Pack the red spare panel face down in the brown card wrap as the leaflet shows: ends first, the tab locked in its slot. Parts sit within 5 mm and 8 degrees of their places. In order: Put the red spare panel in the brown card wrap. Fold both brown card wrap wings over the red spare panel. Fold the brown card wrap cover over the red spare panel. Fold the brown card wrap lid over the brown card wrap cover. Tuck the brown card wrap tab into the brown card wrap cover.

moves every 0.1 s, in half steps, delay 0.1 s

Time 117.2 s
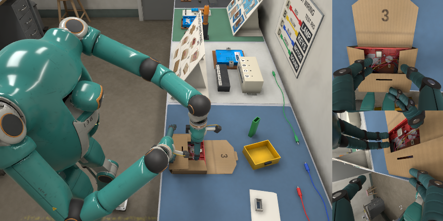C546 R504694399521561577488579440096t500443646i512555647m488556647e429688327 L528700394500600498494498400066t500540647i512458648m488457648e485650456

Lm500495499
hold
hold
R500500500500500500500
Ri500513498
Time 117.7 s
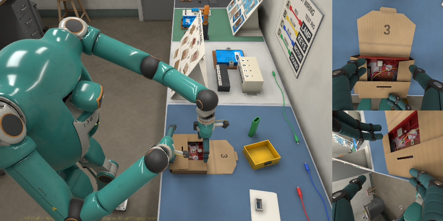C546 R504694399521561577488579440096t500443646i512555647m488557647e429688327 L533699395502600494497494400096t500557646i512445647m488444646e485648456

Ri500511498m500504499 L500500500
Rm500501499
Ri500508498
R498510498i500507498m500498500 L502502500
R498516500500502506500m500496501 L506502500
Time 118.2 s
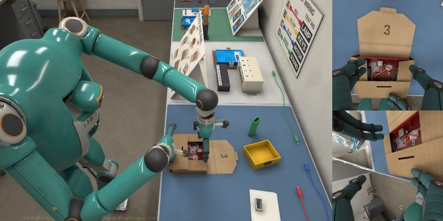C546 R504693400521561577489579440100t500443645i512559646m488561646e429687327 L534699395502600494497494400096t500557646i512444647m488444646e486648457

R498518500i500507499m500496501 L518500504492498498500
R502516502498502506500i500508499m500497501 L536494511478496492500
R504514504496504506500m500498501 L548490519470496487500
R508512506496504506500 L548486521466496487500
R510510506498504504500 L546488521466496487500
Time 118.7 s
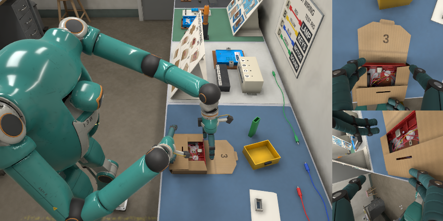C546 R505694399521563575485578439095t500443646i512555646m488555647e430687327 L540697396508598481499481402096t500557646i512444647m488444646e486650462

R510510506498504502500i500511499 L546492521466496487500
R510510504496504502500m500501500 L554498521466496485500
R510510504496504504500 L568508523466498485500
R510510504498504504500i500511499 L576520525466498485500
R510510502498504502500 L574530521466498485500
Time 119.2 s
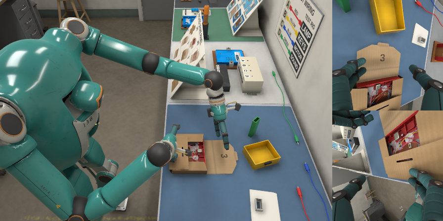C546 R507695400522567571480574436095t500443646i512555647m488555647e433686328 L555695401520586452498451413096t500557646i512444647m488444646e484656473

R510510502498502502500i500511499 L560534517472498485500
L532530509482500490500
R502510500500500500500i500512498 L508526502492500496500
L500524498
L500518498
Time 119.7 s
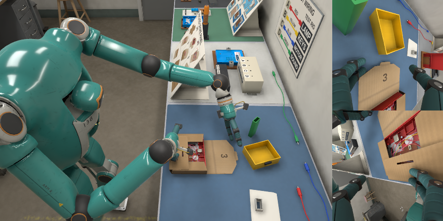C546 R508695401522569569478573435096t500443646i512555647m488555647e435685329 L567702404527571436493435425096t500557646i512444647m488444646e483658472

L500508498
Ri500512498 L498508498500500500500
hold
L500506498m500498501
R502506500502500502500 Lm500497501
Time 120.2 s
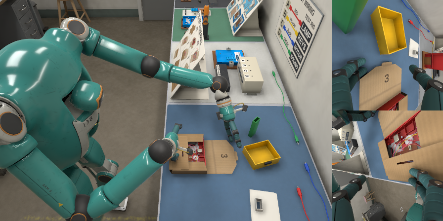C546 R508695401523569569479573435096t500443646i512555647m488555647e435685329 L567703404528571436493435424095t500557646i512444647m488446646e482659472

R500498500502500504500i500513498
R502494500
R506494500 Lm500496500
R510500498i500510498
R510504498i500507498 Lm500495500
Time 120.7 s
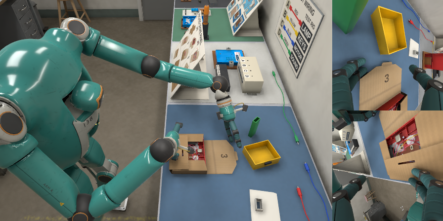C546 R509693401521568570478573435098t500443646i512561646m488555647e436684329 L567703404528572436493435424095t500557646i512444647m488446647e483659472

R510508498i500505499
R508512498i500504499
R504516498i500503499 Lm500495500
R502518500i500502499 Lm500495499
R502518500i500502500
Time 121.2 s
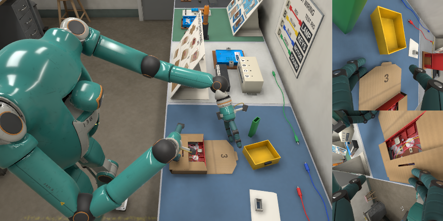C546 R510694400522569569477573435097t500443646i512559646m488555647e437684329 L567703404528572436493435424096t500557646i512444647m488445647e483659472

R502516502i500503500
R502514502502500502500
Ri500505500m500501499 Lm500495500
hold
R498506506502498496500m500502499
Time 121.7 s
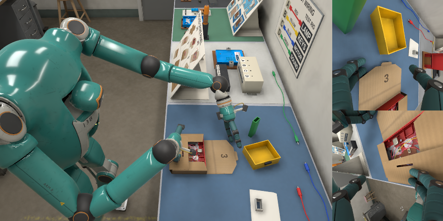C546 R511695400521569569477572435095t500443646i512555646m488554647e437684329 L567703404528571436493435424096t500557646i512444647m488445646e483659472

R492496508500494490500i500506501m500502500 Lm500494500
R486490508498490484500
R478494508494490478500
R470502507492490476500 L496506496
R464506507490488474500m500499500 L492502492
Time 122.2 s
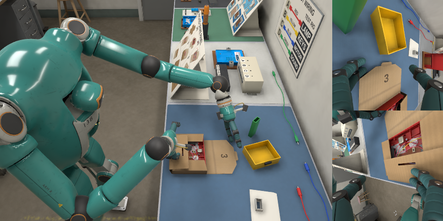C546 R507694402527569567491571430098t500443646i512559647m488557646e434685328 L567703404528572436493435424096t500557646i512444647m488445647e483659472

R462508507490488474500i500501500 L486502490m500494499
R460510507490490474500i500500499 L484504490m500496499
R464510507490490474500 L488506492
R474510506490490474500 L492506496m500498499
R486512504492490480500i500501500 Lm500499500
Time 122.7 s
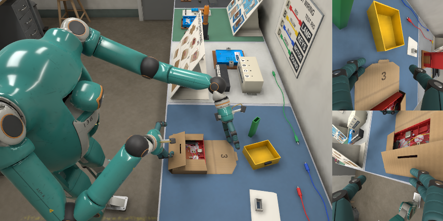C546 R498695404537567564516563424097t500443646i512557646m488556646e425689324 L565702402528571436493435424098t500557646i512444647m488441646e481661473

R494514502
R502512502500498498500 Lm500501500
R508508500i500501500
R512506500i500501500 Lm500501500
R516506502 Lm500501500
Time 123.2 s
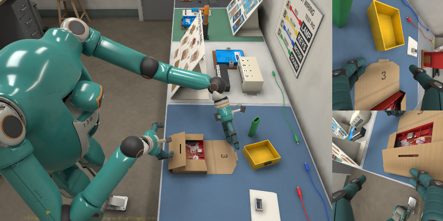C546 R497697403540567563523559423095t500443646i512555647m488555646e422690323 L564702402528571436492435424097t500557646i512444647m488442646e481661473

R516506502m500502500 Lm500502500
R514508502
R510510504i500503500m500503501
R506516504m500504501 L498504498498500502500m500503501
R502520504i500504500m500505501
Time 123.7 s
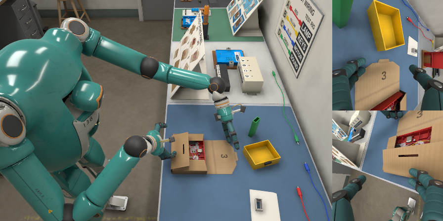C546 R500697403541567562523559422094t500443646i512555647m488553646e424689324 L564703402528571436492435424097t500557646i512444647m488442646e481661473

Rm500506500
Rm500508500 Lm500503501
Rm500509500
Ri500505499m500510500 Lm500503501
Rm500511499 L496502494
Ri500506499m500512499 L492502496
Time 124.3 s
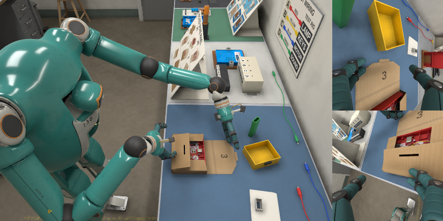C546 R500697403541567562523558422093t500443646i512554647m488552647e423689324 L564703403528571436492435425096t500557646i512444647m488443647e481661473

Rm500513499 L490500496m500504500
L492496496
Rm500514499 L492492496
Ri500506499m500515499 L490486496
Rm500516499 L488484496m500505501
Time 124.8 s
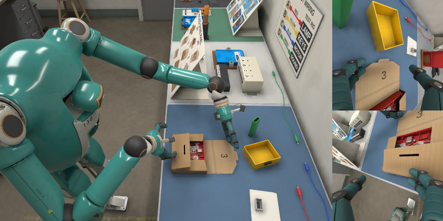C546 R500697403541567562523558422094t500443646i512555647m488552647e424689324 L564701403529571435491435425097t500557646i512444647m488443646e481662475

L486482496
Rm500517498 L484482496e500498516
Ri500505500 L480480496m500506500
Rm500518498 L476478496
Rm500518497 L472482493
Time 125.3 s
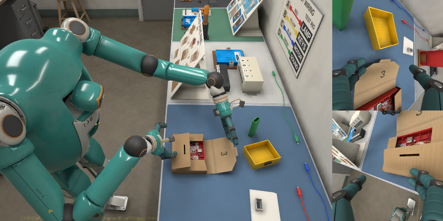C546 R500697404541567562524558422095t500443646i512557646m488553647e424689324 L562695403529570435490435425096t500557646i512444647m488443647e481661478

Rm500518497 L470484493
Rm500518497 L470486493
R504518500506502510500i500503500m500519497 L482488500
R510516498508502520500 L502488512498500504500m500503501
R514512498509504528500m500519496 L514492522502506500500
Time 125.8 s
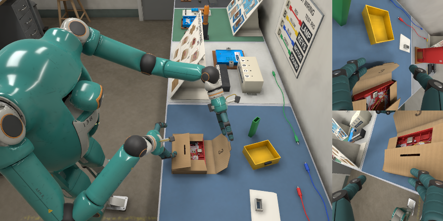C546 R500697404541567562524558422096t500443646i512558647m488554647e424689324 L557690403529571436491435424095t500557646i512444647m488446646e480663482

R516512496509504532500i500502499m500520496 L511506530506518494500m500500501
R516512496511504532500 L501526528510526488500m500497500
R516512496511506530500m500520496 L494540520512528486500
R514512496509506530500m500521496 L488548508512528486500m500497499
R514512496509506530500i500502500 L486556500512528486500
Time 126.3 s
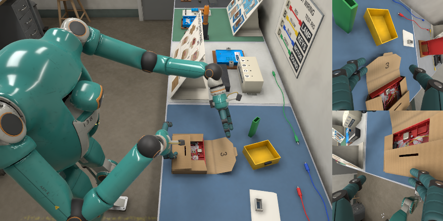C546 R503695403527570566505567426096t500443646i512557646m488555647e432686326 L558694410523573436474441423095t500557646i512444647m488446647e481661484

R516512496509506530500m500521495 L486552496510522490500
R516514494509506530500m500520495 L492528496
R512514496510506526500
R506514498
R502514498
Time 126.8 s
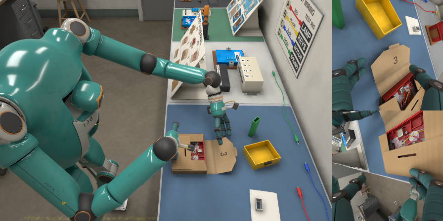C546 R507695402513570570484571431096t500443646i512556646m488557647e438683329 L555703409519576438458449425096t500557646i512444647m488444646e479663483

Ri500503501
Rm500518495
hold
Ri500504500m500517496
Rm500516496 L502504500
Ri500505499
hold
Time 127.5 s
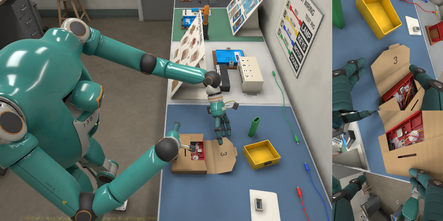C546 R507695402513570570483571432096t500443646i512554647m488558646e438682330 L555703409519576438459449425096t500557646i512444647m488444646e479663483

Ri500506499m500515496
Rm500515497
Ri500507499 L500502498
Rm500514497 L494506490498508502500
L488510478496516506500
Ri500507499 L491508470498514506500
Ri500508499m500513498 L497500468
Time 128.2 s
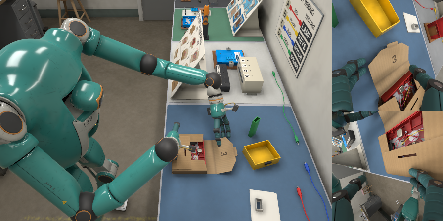C546 R507695402513570570483571432096t500443646i512554647m488558646e438683330 L554704408516575436456448427096t500557646i512444647m488444646e480663481

L492482476
Rm500512498 L486462488498498500500
Ri500509499 L478454498498498502500m500501501
L470454499496496504500
L464460499492494506500
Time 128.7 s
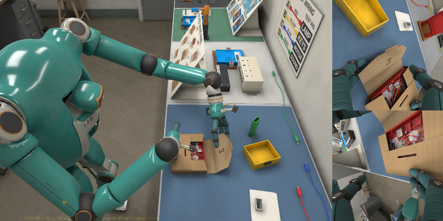C546 R507695402513570570483571432096t500443646i512554647m488558646e438682330 L551699403512575435455446429097t500557646i512444647m488443646e480662480

Ri500510498m500511498 L458468499490490510500m500503501e483518536
L456476495488488512500
Rm500510499 L458484491484484514500m500504501
Ri500510498 L458496483482480518500m500504500
L458506475480478518500m500504500
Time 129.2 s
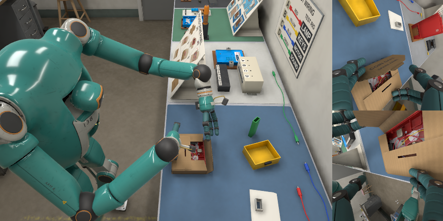C546 R507695402513570570483571432096t500443646i512555647m488558646e439682330 L539689402513569429467435431097t500557646i512444647m488442647e475668489

Ri500511499m500510499 L465514471484482514500
L472516475488486510500m500502500
Rm500509499 L486512484
Ri500511498
Lm500498500
